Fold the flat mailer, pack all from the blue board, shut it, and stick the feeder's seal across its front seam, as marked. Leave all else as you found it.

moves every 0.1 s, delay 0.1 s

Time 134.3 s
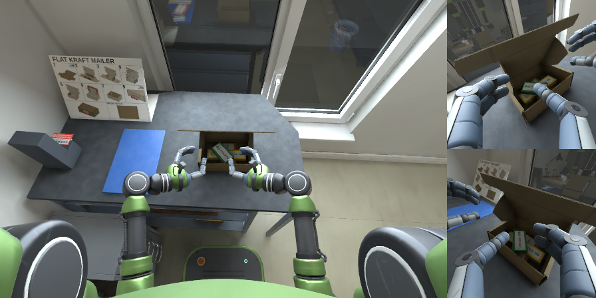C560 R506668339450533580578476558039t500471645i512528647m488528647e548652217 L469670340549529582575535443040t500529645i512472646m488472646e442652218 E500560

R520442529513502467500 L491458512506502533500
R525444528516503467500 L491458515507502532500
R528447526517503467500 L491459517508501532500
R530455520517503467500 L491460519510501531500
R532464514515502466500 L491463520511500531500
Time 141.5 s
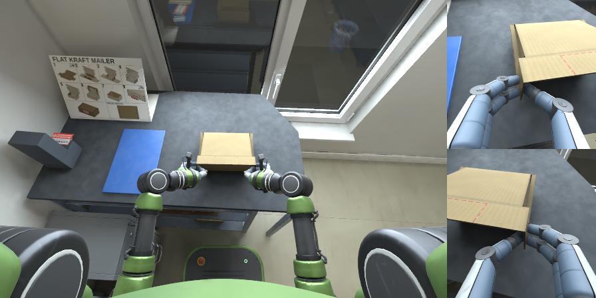C560 R523690335489575565598498519000t500498644i512517645m488513646e549652217 L467691337515576564597499478000t500508643i512490645m488491645e436653220 E500560

R498501501
hold
R500500500
hold
Lm500504498
hold
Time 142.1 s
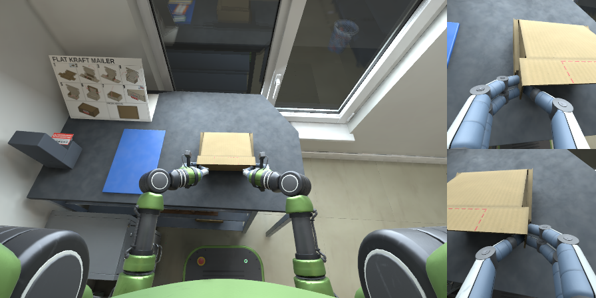C560 R522691336489578562599505512000t500498644i512517645m488513646e549652217 L468691338516578561599492485000t500507643i512490646m488491645e436653220 E500560

hold
R500500500
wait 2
R500512499507499498500t500510495i500492498m500489496 L501511499508500500500t500491496i500507498m500508497
R500523498515499496500t500517489i500486495m500483492 L501522498516501501500t500489495i500509497m500509496
R500533497523499495500t500518489i500485495m500483492 L500532497523501502500
R501535498528499495500 L499534497528500502500i500510497m500509496
R501531499528500496500 L499530499527500502500i500510496
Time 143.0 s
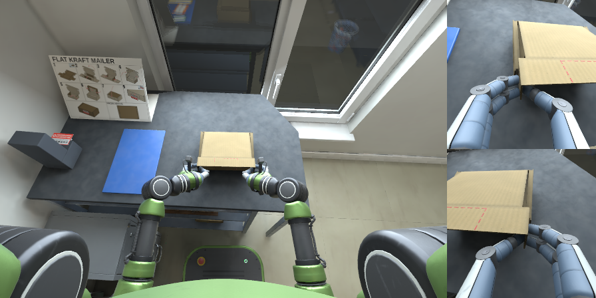C560 R522696336490570571599501513000t500499643i512516645m488512646e550651213 L468696338516569570598495483000t500506643i512489646m488492645e435651216 E500560

R502525501525500497500m500484493 L499524500525499502500t500488494i500512495m500511495
R502519502521501498500i500484494 L499519502521500502500t500486492i500514494m500512494
R502516503518500498500 L499515502518500502500t500484491i500516493m500514493
R501513503516500498500 L499513503516500501500t500486492i500514494m500512494
R501512503515500499500 L499511503515500500500t500490495i500510496m500508496
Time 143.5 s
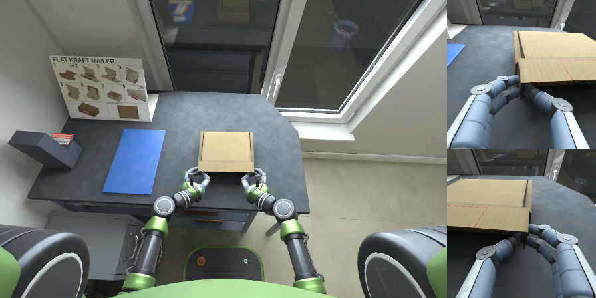C560 R522705337493544589599493512000t500499643i512516646m488512645e551649208 L468705339514544589599502483000t500506642i512490646m488493645e434650212 E500560

L499507502511500500500
L499504501
hold
hold
R500501501501500500500
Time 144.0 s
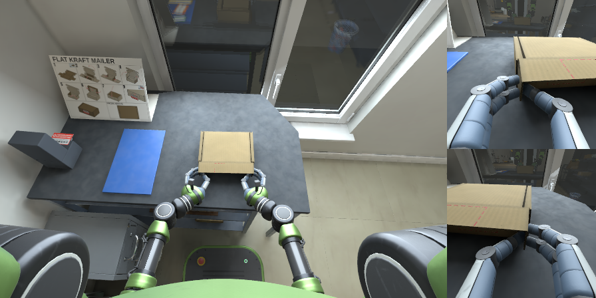C560 R522707338493533594599490510000t500499643i512516646m488512645e551650210 L468707339514532594599505484000t500506643i512490646m488492644e434650213 E500560

hold
hold
hold
R501502501502500498500 L500501501502500501500
R501503501504501497500 L500502501504499502500
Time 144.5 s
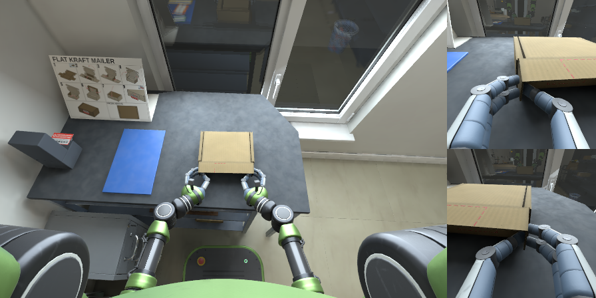C560 R522707338494532595599490510000t500499643i512516646m488512645e552650210 L468707339514532594599505484000t500506643i512490646m488492644e434651213 E500560

R501504501505501497500 L500503501505499502500
R501504501505501497500 L500503501505499502500
R501503502505500498500 L500503502505499502500
R501504503505500498500 L500503503505499502500
R500504505505500498500 L500503504505499502500
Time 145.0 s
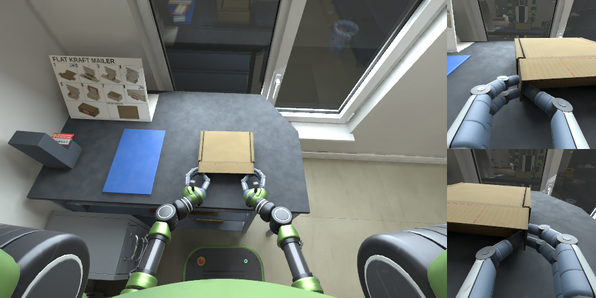C560 R523709338496527596599486508000t500499643i512516646m488512645e552650211 L468708340512527596599508485000t500506643i512490646m488492644e434651214 E500560

R500504507505501499500 L500503505505500501500
R500504507505500499500 L500503506505500500500
R501503507505500500500 L500502506
L500501505503500500500
hold
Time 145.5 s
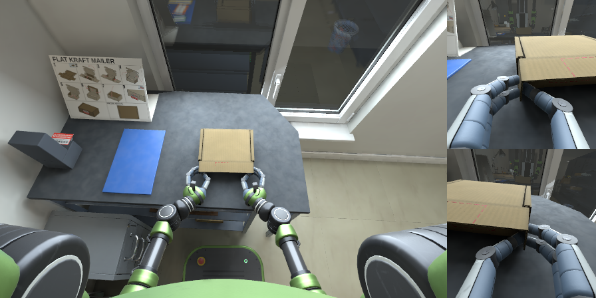C560 R523710340497521598598484507000t500499643i512516646m488512645e552651213 L468709342511521597599510486000t500506643i512490646m488492644e434652217 E500560

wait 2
Ri500484493m500485494 L500500500m500508497
hold
R500500501
R500498501495499501500 L500498500495501499500
R499495500491499502500 L500495500490501498500
R499494500489499503500 L501494500488502497500
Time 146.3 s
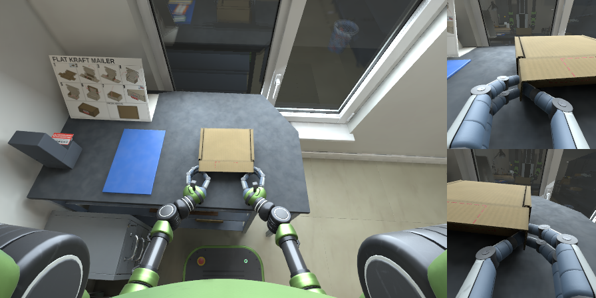C560 R523710341496522597599484507000t500499643i512516646m488512645e552651214 L468709343512522597599510486000t500506643i512490646m488492644e434652217 E500560

R499494500490499503500 L501493500490502496500
R500495499493499502500 L501495499493501497500
hold
hold
hold
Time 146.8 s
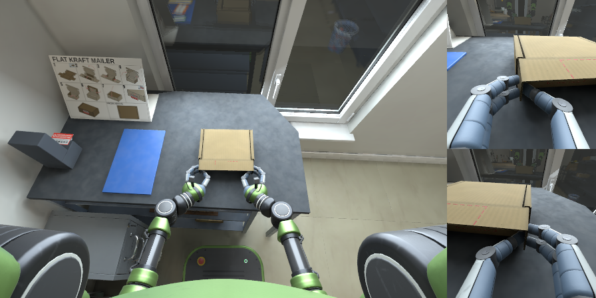C560 R523708341495533594599488510000t500499643i512516646m488512645e551650212 L468708342514533594599504484000t500506643i512490646m488492644e434651216 E500560

hold
hold
R500501500503500500500 L500501500503500500500
R500503501506500500500 L500502501506500500500
R500505503509500500500 L500504503509501500500
R500506504511500500500 L500505504511501500500
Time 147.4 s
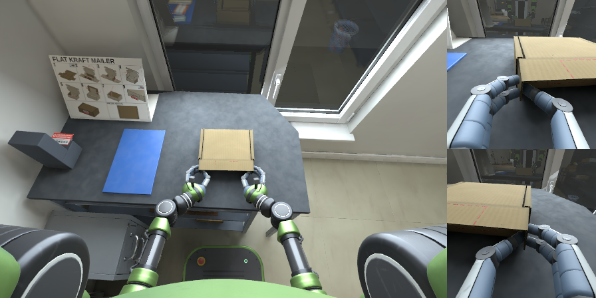C560 R523708341495530595599488509000t500499643i512516646m488512645e551651213 L468708343514530594599505484000t500506643i512490646m488492644e434651216 E500560

R500506506512500500500 L500505506512500500500i500511495m500507497
R500506507512500499500 L500505506512500500500
R500504506509500499500 L500504505509500500500
hold
R500501502503500500500
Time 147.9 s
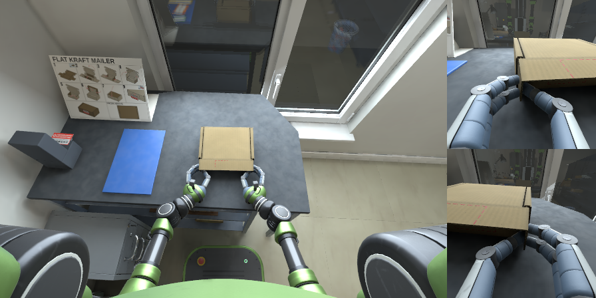C560 R523710343495517598599486507000t500499643i512516646m488512645e551652217 L468710345514516598599507485000t500506643i512490646m488492644e435653221 E500560

hold
hold
Rt500516490i500483492m500486495
hold
R500502501 L500501501
R500504501 L500503501
